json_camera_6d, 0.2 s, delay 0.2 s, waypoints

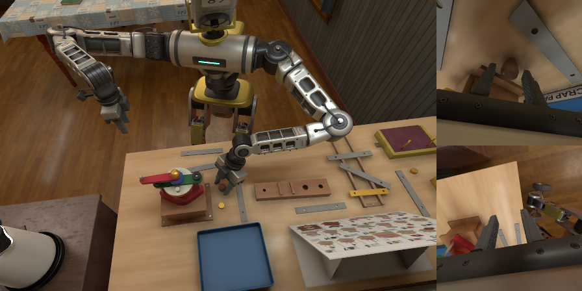R -322 -70 805, 4 57 82, -14 -81 57, 39. L 14 153 868, -30 73 61, 60 64 -48, 46. Base. Camera 827, -4 -57 -82
{"right": {"position": [-0.322, -0.070, 0.805], "rotation": [-0.989, 0.142, -0.047, -0.143, -0.807, 0.573], "gripper": 0.039}, "left": {"position": [0.014, 0.153, 0.868], "rotation": [0.745, -0.225, 0.628, 0.597, 0.644, -0.478], "gripper": 0.046}, "base": [0.000, 0.000, 0.000]}

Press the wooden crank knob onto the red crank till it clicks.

{"right": {"position": [-0.322, -0.070, 0.805], "rotation": [-0.988, 0.147, -0.040, -0.143, -0.805, 0.576], "gripper": 0.039}, "left": {"position": [0.015, 0.156, 0.872], "rotation": [0.745, -0.223, 0.629, 0.597, 0.644, -0.479], "gripper": 0.046}, "base": [0.000, 0.000, 0.000]}
